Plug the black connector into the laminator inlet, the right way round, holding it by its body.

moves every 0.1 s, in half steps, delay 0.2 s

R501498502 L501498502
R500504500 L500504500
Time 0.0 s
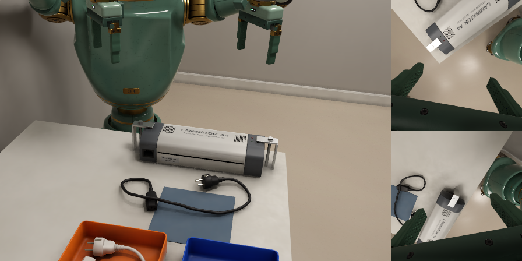C529 R450588494500600500447500585110e388546528 L543586502500600500448500586110e567558565

R499518498e499512496 L499518498e502508499
R499534498e496524493 L499534498e506520498
R499544498502500499500e494536487 L501544498502500499500e510534497
R499550498e491542484 L499550498e512540497
R500552500e491544482 L498552501e513542496
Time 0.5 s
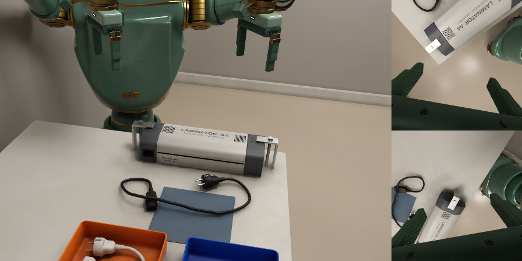C529 R450595493500600500447500585110e387551527 L543594501500600501448500586110e568562565

R501542502e494536485 L501542502e512536497
R501532502e497530488 L501532502e508532498
R499536502e494536487 L499536502e509536495
R498542501e493542483 L500542500e511542495
R498542501e493542483 L500542500e511542495
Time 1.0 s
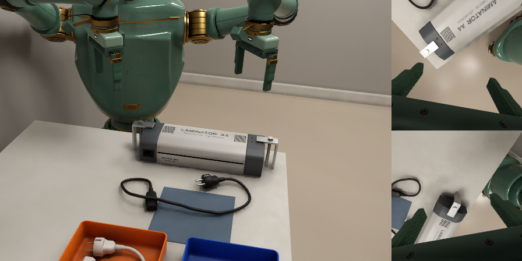C529 R451607493500600500447500585110e385562522 L543606501500600501448500586110e571573564

R499540504e493540483 L499538504e512540497
R500532506e494534487 L497534505e510536499
R499522504e497530488 L497524505e508530500
R499510504498500501500e498518494 L499508504498500501500e504518501
R499500504 Le501502502
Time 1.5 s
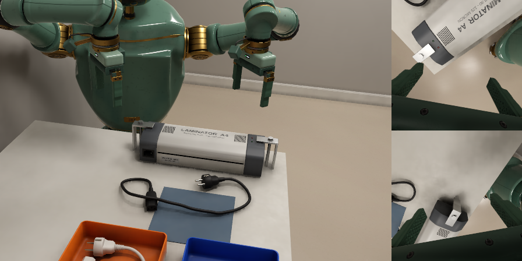C529 R450617494500600500447500585110e382572518 L543616501500600500448500585110e574584563

hold
hold
hold
hold
R492500502 L493502498500506500500
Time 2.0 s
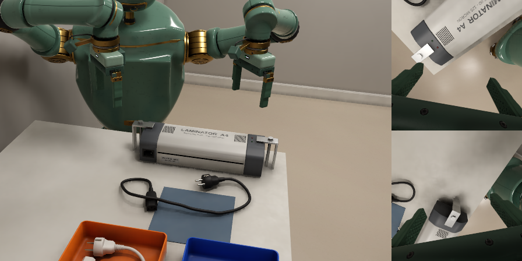C529 R450617494500600499447501585110e382573518 L543616501500600500448500586110e574584563

R484498502 L483504490501516498492
R471500500 L470508475501530496500
R458500499 L458514462501542496492
R448498500 L444518451502552493500
R439498499 L436520443502560491491
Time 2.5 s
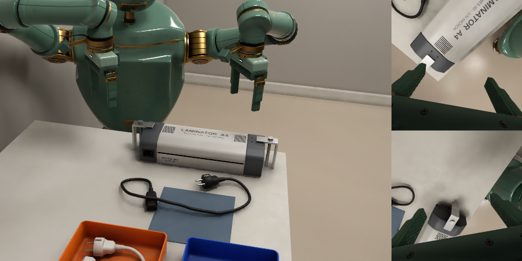C529 R444618494500600499447501585110e377573519 L537618496502600501468500595094e570585556

R435500500 L431522441500566492500
R437500499 L431524441498566492492
R446498499 L431526441498566492500
R496500501 L519488524501478502500
hold
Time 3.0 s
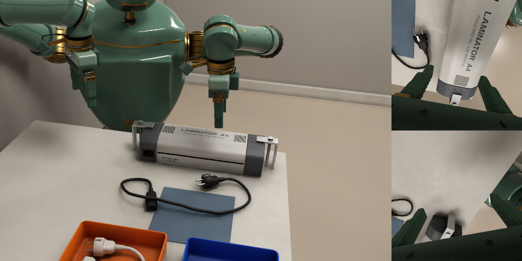C529 R434617494500600499447501585110e367574521 L518625480510599498528499596077e554591537

R500498506
hold
hold
R504496501 L493500496500506500500
R511492501 L482502488499514498495
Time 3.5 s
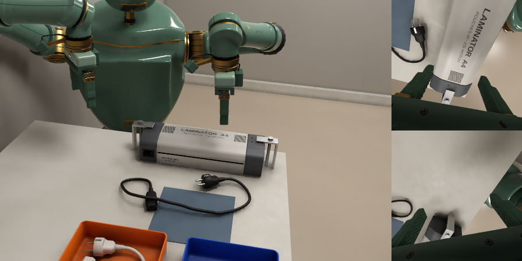C529 R434618494500600499447501585110e367574521 L525622486508600500506499600077e560587544

R516486499 L473508477499526496500
R516478499 L461514465497538497494
R513468501 L449518454496548495500
R508460500 L438522445496556493495
R504466501 L433526442496562493500
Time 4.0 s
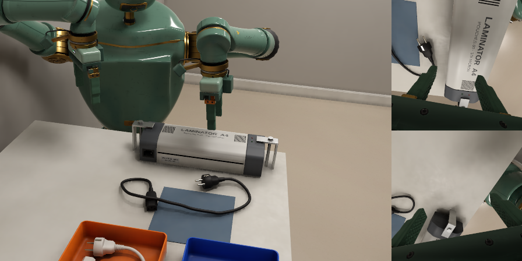C529 R438613493500600499447501585110e372571522 L516625477510599496535500594066e552591536

R502478501 L433528442494564493494
R501488502 L435530440492562494500
L433532440493562496495
L431534441491562496500
L433536442491560496496
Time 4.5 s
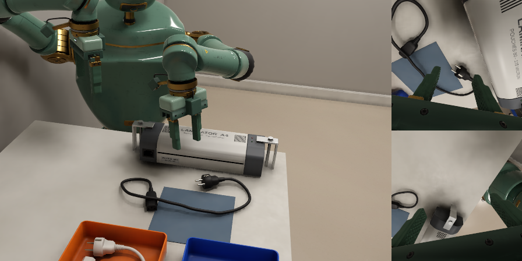C529 R438608493500600499447501585110e374568523 L498634461510599486581500558050e532604524

L442532450491554496500
L452526457491544498500
L466516470494530500500
L479510483496518499500
L491504492496510499500
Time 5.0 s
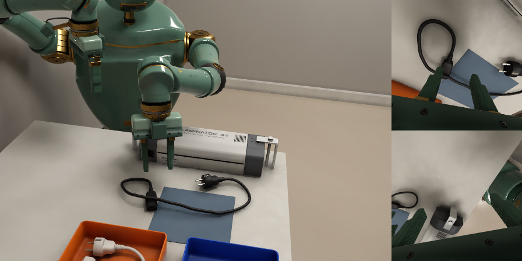C529 R438608493500600499447501585110e374568523 L484642448504597478599500517046e515612520

L497498497
hold
hold
hold
hold
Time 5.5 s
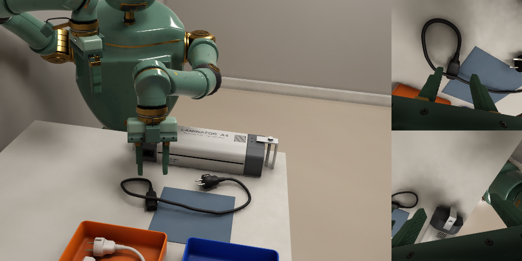C529 R438608493500600499447501585110e374568523 L482642447503597476599500512046e514612520

L501498502
R501498502
hold
L501498502
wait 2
L498512501
L497528497
L498546492501500502500
L497556488
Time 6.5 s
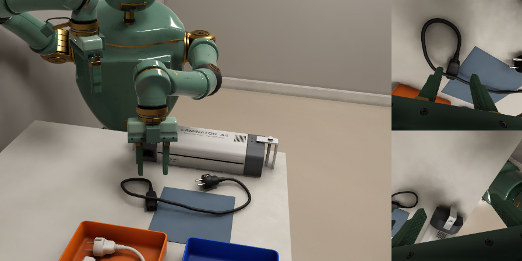C529 R438608493500600499447501585110e374568523 L482644447503597476599500512046e514614520

L498548486500500500500
L500532485
L500518485
L501508489
L501502496
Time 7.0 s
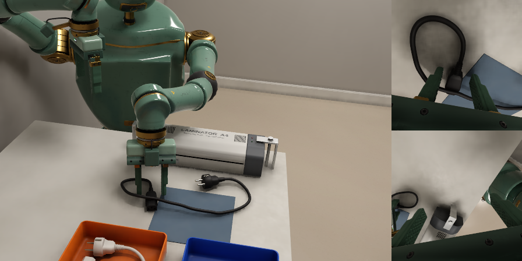C529 R438608493500600499447501585110e374568523 L482657443503597477599500512046e509617520

hold
hold
L501498502500500500460
L501498502500500500460
L500498500500500500466
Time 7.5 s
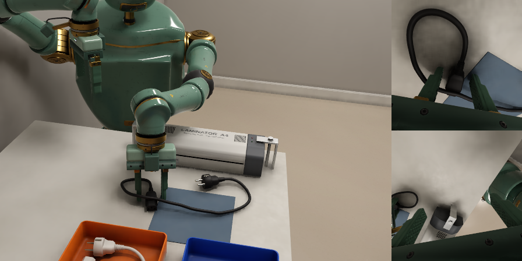C529 R438608493500600499447501585110e374568523 L482657442503597477599500512034e509617520

hold
L501496502
L499480504
L498462507
L498454509
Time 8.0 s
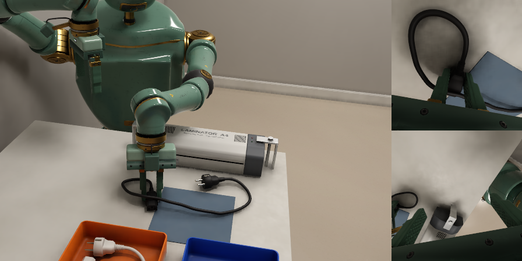C529 R438608493500600499447501585110e374568523 L482656442503597477599500512024e509616520

L498458509
L499474504
hold
hold
L501498502
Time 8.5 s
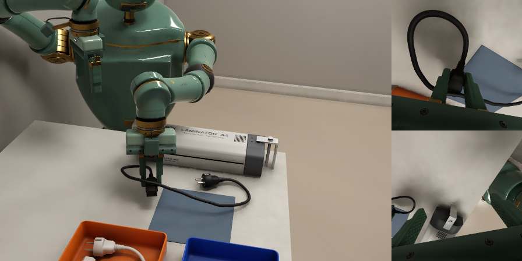C529 R438608493500600499447501585110e374568523 L482648443502597477599500512024e509613520

hold
hold
L499498502498492501500
L499496504496482501500
L500496506494470502500
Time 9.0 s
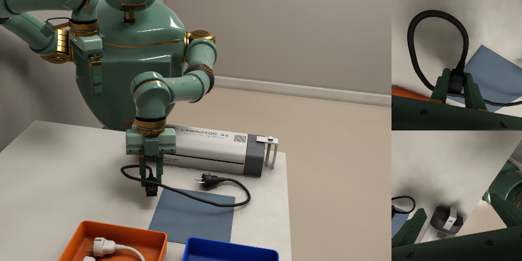C529 R438608493500600499447501585110e374568523 L482648443503597476599501515024e509613520

L498496507491458505500
L496496509489446505500
L495496512488436508500
L494496514488434510500
L496496514491434511500
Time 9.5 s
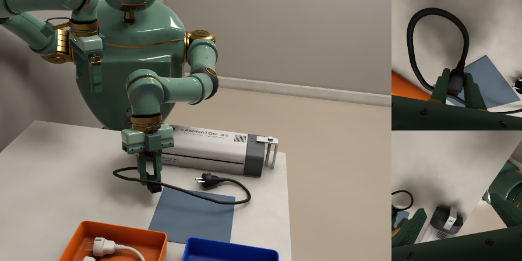C529 R438608493500600499447501585110e374568523 L481647445511595471583508556024e512616520

L496496516493432510500
L495498518495432512500
L495498520496432514500
L495500520498432513500
L494502523499432513500
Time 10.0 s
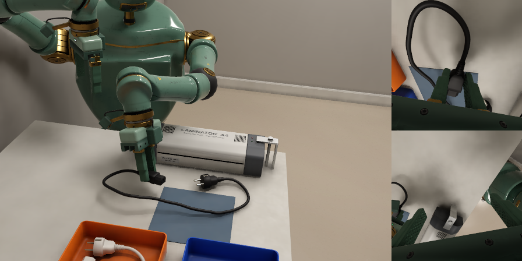C529 R438608493500600499447501585110e374568523 L480647449518595474531520593024e511615520

L492502523501432512500
L493502525503432512500
L495502526505432511500
L494504529507432510500
L494506529509432510500
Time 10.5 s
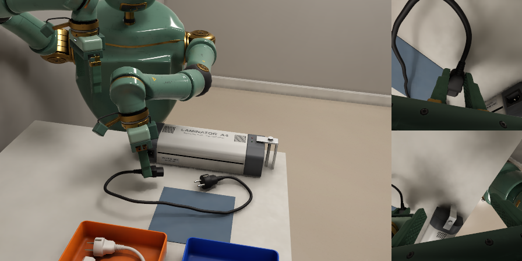C529 R438608493500600499447501585110e374568523 L478648456520597489466518592024e506612520

L494506529510434507500
L492506529512434507500
L492506529514432504500
L492506529513434502500
L493504527513442501500
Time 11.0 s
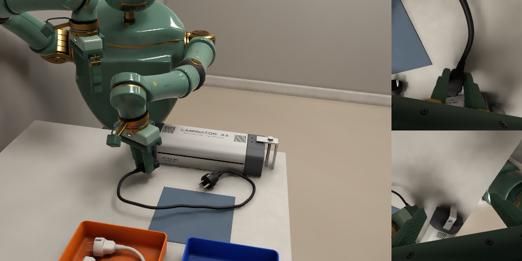C529 R438608493500600499447501585110e374568523 L476651463514598511416506554024e501609521

L496504524511450501500
L497504518508464500500
L497502511504478501500
L498498507502490499500
hold
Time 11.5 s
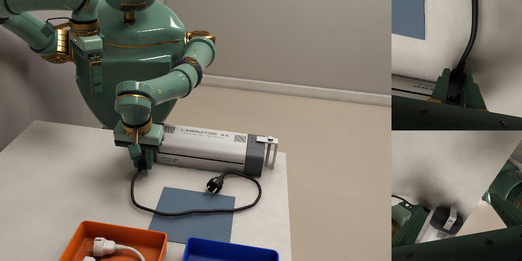C529 R438608493500600499447501585110e374568523 L474652468506597523401502517024e501609521

L500498500500498500500
hold
hold
L501498502
L501500504498500501500
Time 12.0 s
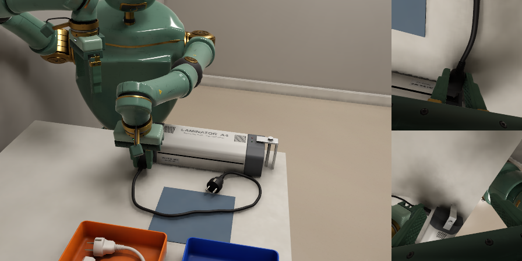C529 R438608493500600499447501585110e374568523 L474652469506597524401502515024e500609521

L500502508497498503500
L501502510497496505500
L501500510497498505500
L499498513
L501498512501498502500
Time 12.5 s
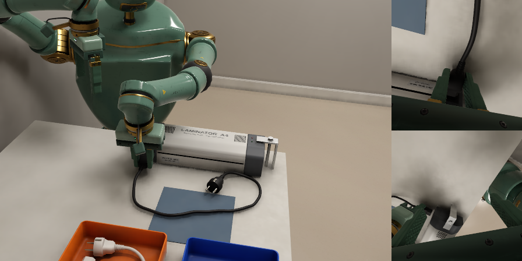C529 R438608493500600499447501585110e374568523 L475653470503598521401500514024e509611520

L501500512
L502500514
L502500514
L504500520
L503500524
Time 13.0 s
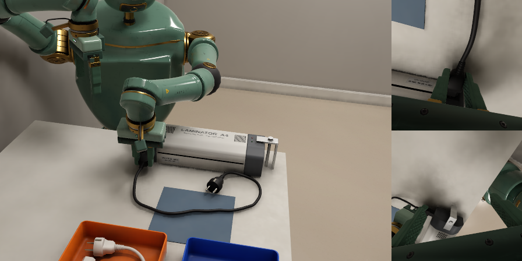C529 R438608493500600499447501585110e374568523 L475653472502598520401499514024e514612520

L504502530
L502494508500500500500
hold
R500494506 L502496508
R495500497 L502502506
